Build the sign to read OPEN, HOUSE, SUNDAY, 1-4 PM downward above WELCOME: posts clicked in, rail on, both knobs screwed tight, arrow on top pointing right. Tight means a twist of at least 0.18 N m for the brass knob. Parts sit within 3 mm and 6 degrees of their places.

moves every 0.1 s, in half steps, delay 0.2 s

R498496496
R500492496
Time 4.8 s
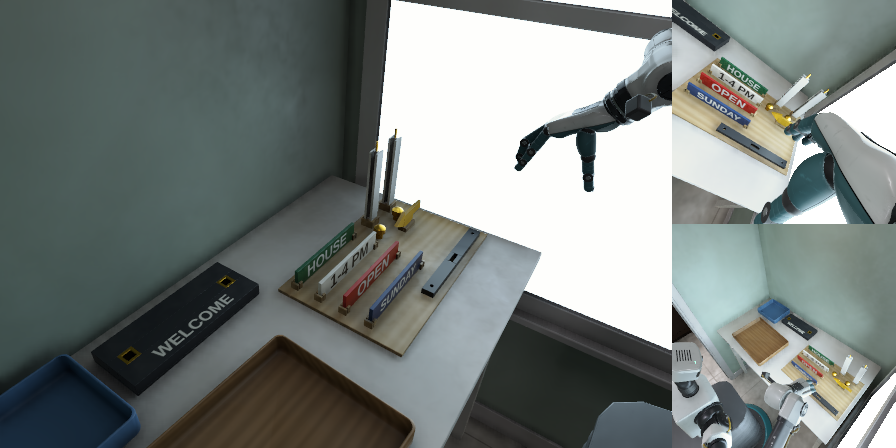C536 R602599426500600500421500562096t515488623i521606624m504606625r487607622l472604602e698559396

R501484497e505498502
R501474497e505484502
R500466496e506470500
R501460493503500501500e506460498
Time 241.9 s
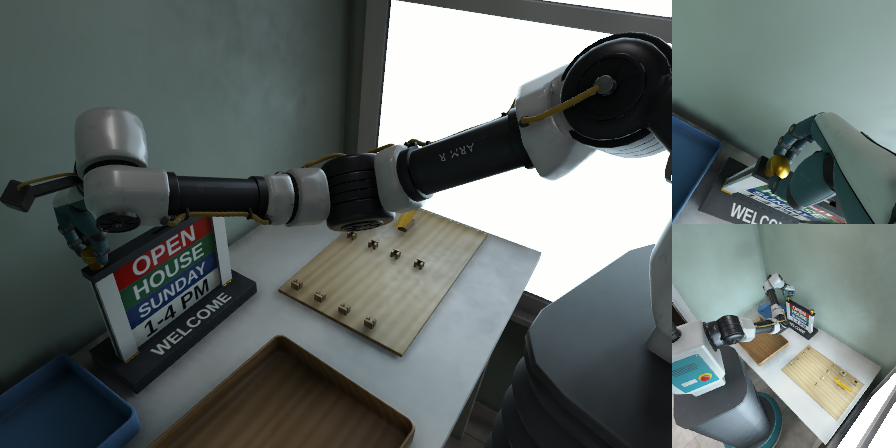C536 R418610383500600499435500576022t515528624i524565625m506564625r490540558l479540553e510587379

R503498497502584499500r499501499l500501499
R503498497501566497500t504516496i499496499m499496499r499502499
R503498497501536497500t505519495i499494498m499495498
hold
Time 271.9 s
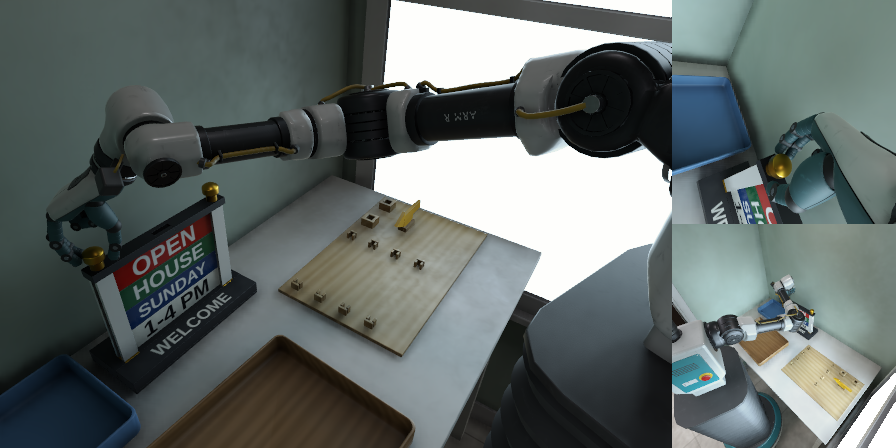C536 R418611383501600501402501482034t514522625i524571626m506571625r490541563l478540556e519570408

R500496500498434501500r500500502l500500502
R502496499498436501500l500500502
R503496497498438501500
R503496497500442500500
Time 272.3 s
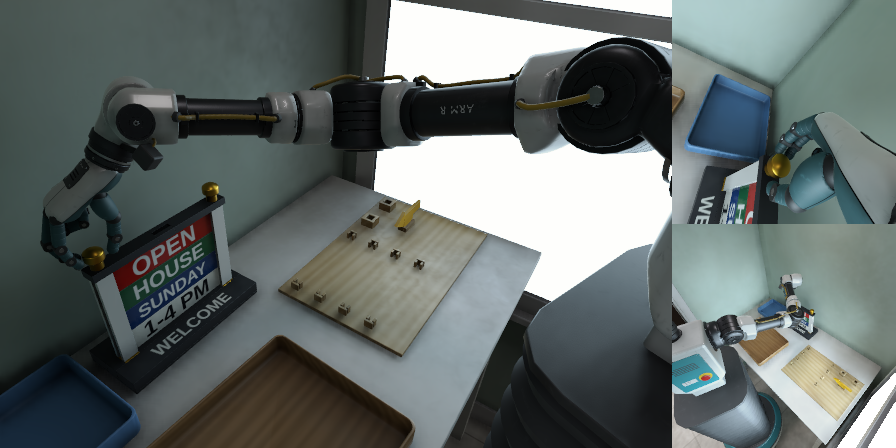C536 R417611383500600500426500433034t514522625i524571625m507571625r490541566l478540559e514567404

R504496494500464500500
hold
hold
hold
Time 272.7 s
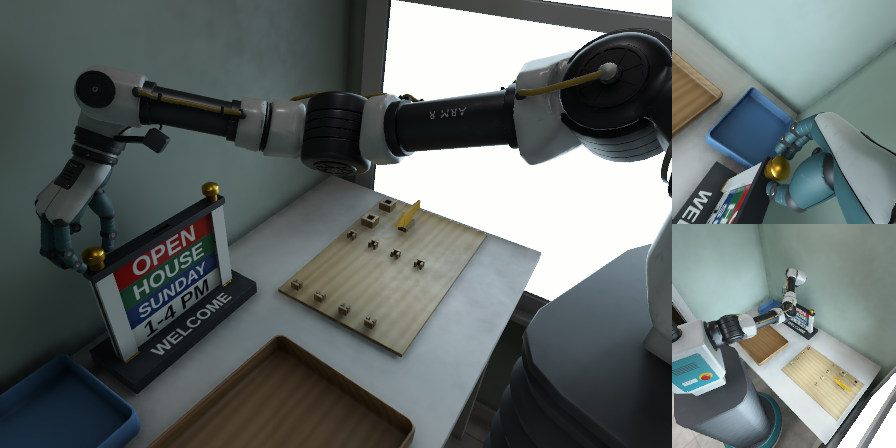C536 R417611382500600499447499415034t514522625i524571625m507571625r490541566l478540560e507568395

hold
R504496500500506500500t501506500i500495500m500495500
R504496500502516499500
R504496500502536499500t500506500i500495500m500495500
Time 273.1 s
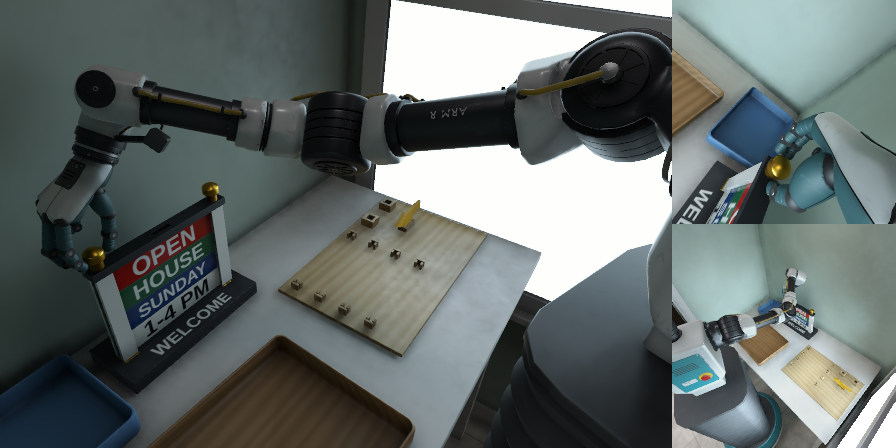C536 R417611383500600500446500416032t515523625i524570625m507570626r490541566l478540560e507568395

R504496500500556500500t501512497i499494499m499494498r500500499l501500499
R506496500501566502500t503524492i498489497m499490496r500500497l501500497
R506496498501568502500t504529489i498485495m499487494
R505496496498568501500t504523492i498487496m500489496r500500497
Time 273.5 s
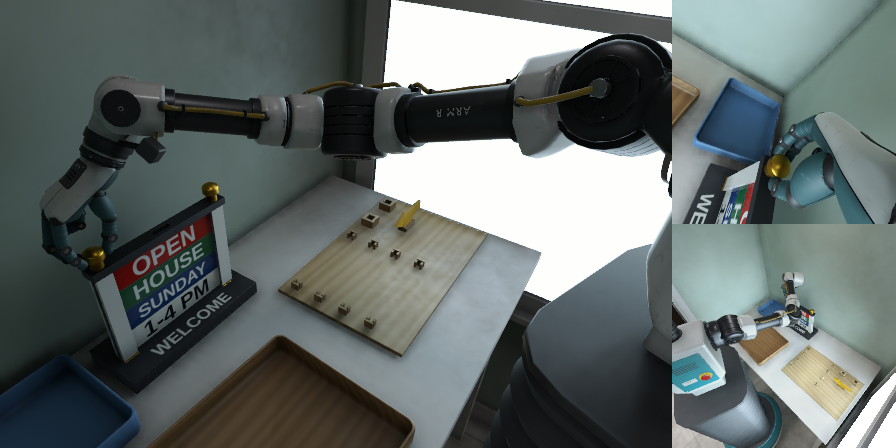C536 R417611383501600500423501436023t514528624i524567626m506566625r490541565l479540559e513568403

R503496497498568501500t503519494m500490496r500500497l500500498
R503496497500574500500t503515496i498491498m500492498l501500498
R503496497500588500500t503514496m500494498r500500497l501501498
R501498497500598500500t503511497i499492498m500495498r500500497l500501498
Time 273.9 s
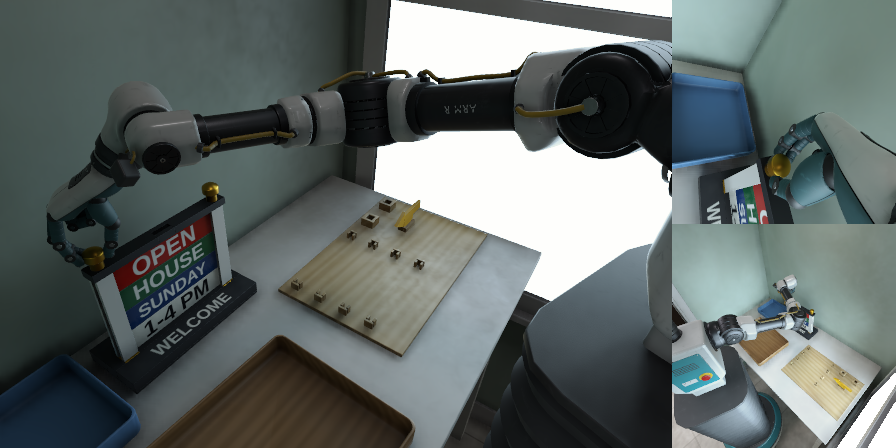C536 R418611383500600500402500481021t514529624i524566626m506565625r490540562l479540556e519566411

R499498498500604500500t503509498i499494498m500496498l500500498
R501498497500612500500t502507498i499495498m500497499r500501497l500500498
R501498497501614497500t502507499i499496499m500499500r500501499l500501498
R501498497501610497500t502509498l500501499
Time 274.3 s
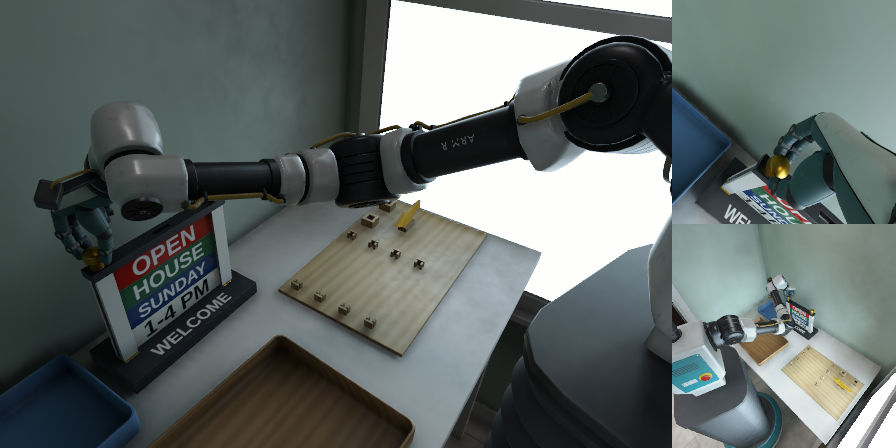C536 R418611383499600499420500560022t515527625i524566625m506564624r490540558l479540553e514586388

R502498495501598497500t503515497i499495499m500498500r499502499
R502498495501584497500t504516496i499495499m500497499
R503498497502570499500t505513497m500498499l500501499
R503498497502540499500t505510498i500496499
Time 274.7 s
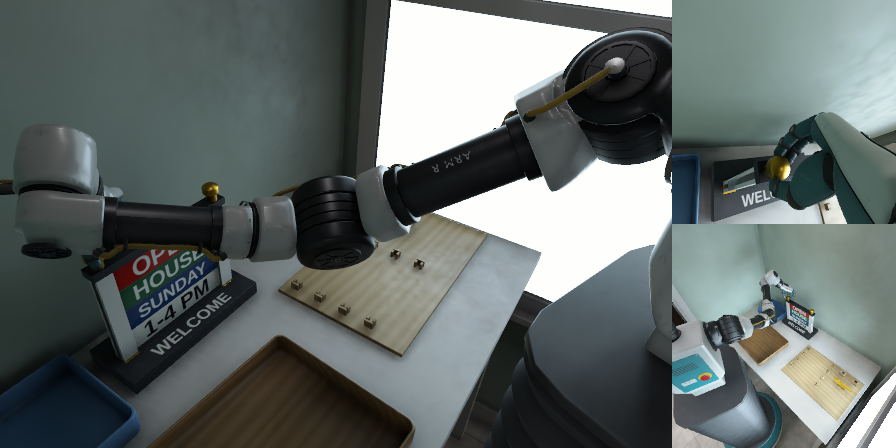C536 R418611383500600500480500598022t513527625i523565625m506564625r490543557l478541552e502582362

Rt505508498i500497499m500499500
Rt505507499i500497499m500499500l501499501
Rt505506499r500499501
R502498499497498499500t503504500i500498500m500499500l500499501
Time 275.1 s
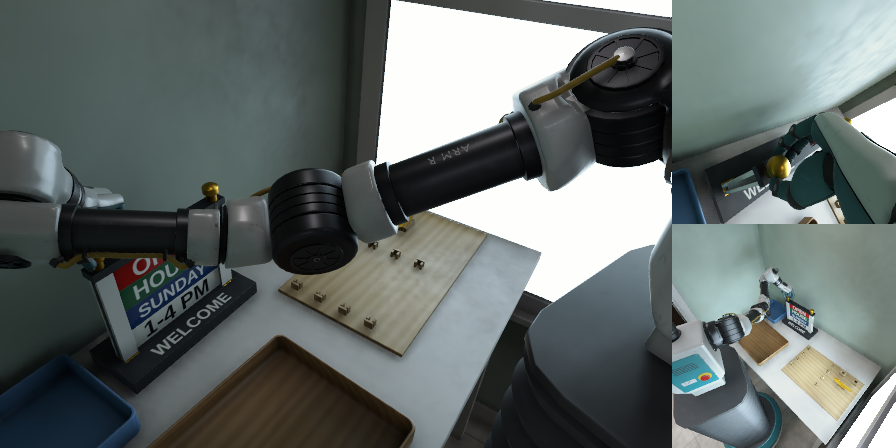C536 R418611383500600501497499600023t513527624i524565625m506565625r490543557l478542551e499577357

R501498497497492499500t500501500i500499500m500500499r500501500l500501500
R503498497499480498500t499499500i500502500m500502500r500501499l500501499
R504498498499452498500t499497500i500504500m500504500l500501499
R504498498499430498500t500495499i500506500m500505500r500499500l500499500
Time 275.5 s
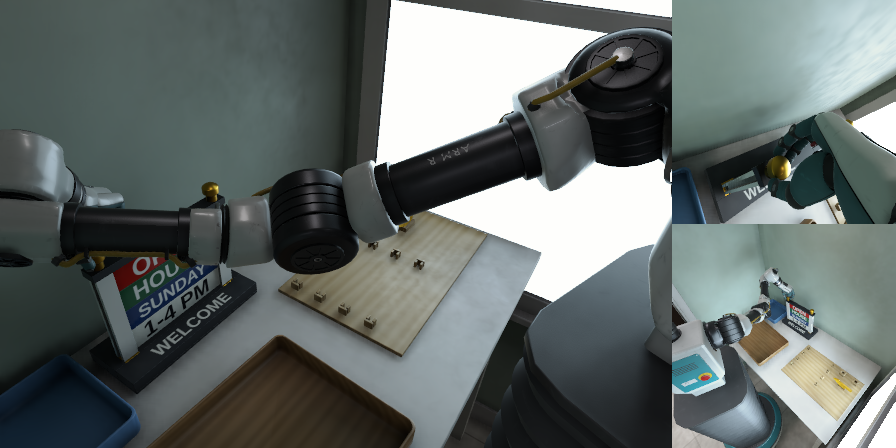C536 R417611383500600500494500600024t513526625i524566625m506565625r490543557l478542552e499578357

R504496500498416501500t501496499i500504500m500505500r500499502l500499502
R504494500498408501500t501498500m500503500r500498506l501497504
R504494500498404501500t501500500l501498506
R504496498498402501500t501501500
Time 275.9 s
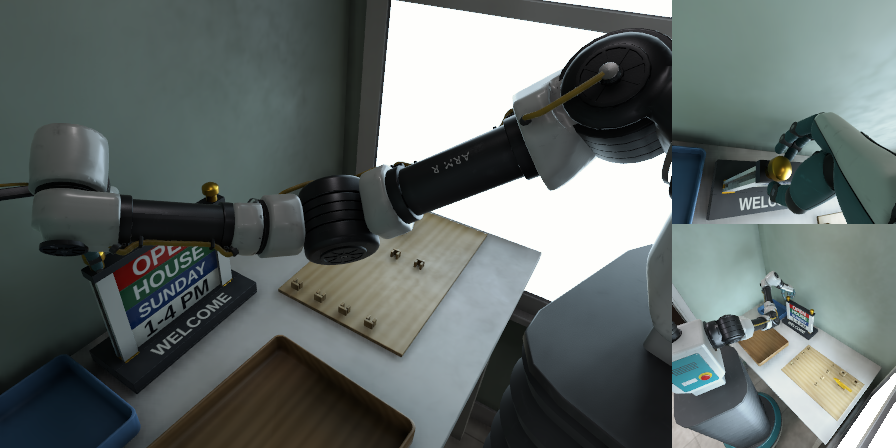C536 R417611383500600500437500578035t514521624i524571625m506571625r490541559l478540553e510587377

R503496497498402501500r500500502l500500503
R503496497497404499500r500500502
R502496495498424501500r500500502l500500502
R500496494498452501500r500500502
